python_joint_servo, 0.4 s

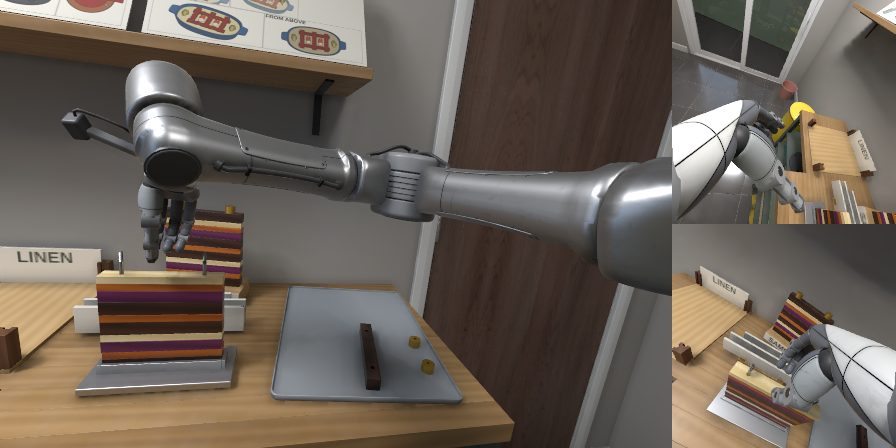R joints 80 38 -64 103 51 -103 111, 714 -70 220, 8 13 -99, 83 -56 -1, 31, tips 15 27 134, 25 74 136, 7 74 135, -11 75 131. L joints 93 82 -60 125 -108 88 -22, 575 230 370, 64 -49 -59, -36 -87 33, 104, tips 9 10 133, 25 -112 135, 7 -113 135, -11 -113 131. Torso joints 716. Base. Camera 195 89 386, 66 -72 -21, -72 -69 9
right.servo_j([1.397, 0.666, -1.123, 1.802, 0.889, -1.797, 1.934])
right.gripper.move(0.031)
right.move_thumb(0.015, 0.027, 0.134)
right.move_index(0.025, 0.074, 0.136)
right.move_middle(0.007, 0.074, 0.135)
right.move_ring(-0.011, 0.075, 0.131)
left.servo_j([1.626, 1.438, -1.043, 2.181, -1.883, 1.530, -0.391])
left.gripper.move(0.104)
left.move_thumb(0.009, 0.010, 0.133)
left.move_index(0.025, -0.112, 0.135)
left.move_middle(0.007, -0.113, 0.135)
left.move_ring(-0.011, -0.113, 0.131)
torso.move(0.716)
base.move(0.000, 0.000, 0.000)

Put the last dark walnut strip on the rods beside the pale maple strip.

right.servo_j([1.321, 0.903, -1.013, 2.065, 0.959, -1.722, 1.751])
right.move_thumb(0.015, 0.026, 0.134)
right.move_middle(0.007, 0.073, 0.135)
right.move_ring(-0.011, 0.074, 0.131)
left.servo_j([1.627, 1.437, -1.043, 2.180, -1.883, 1.531, -0.390])
